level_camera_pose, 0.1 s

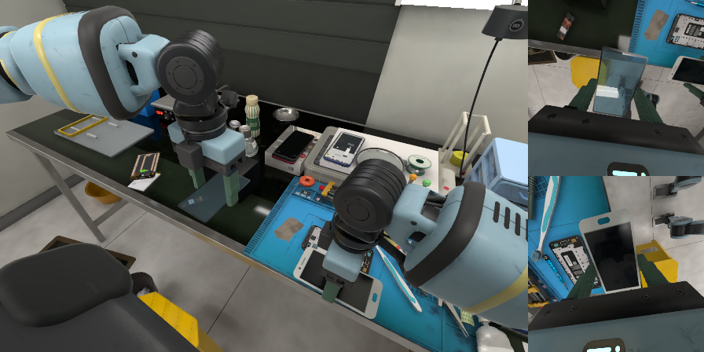R 131 431 219, 0 100 0, -51 0 -86, 73. L -86 308 315, 0 100 0, 83 0 -55, 66. Base. Camera 505, 0 66 75, 100 0 0
R533608305500600500449500414073 L478577329500600500583500445066 B500500500

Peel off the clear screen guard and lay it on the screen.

R533609305500600500447500415071 L478577329500600500583500445064
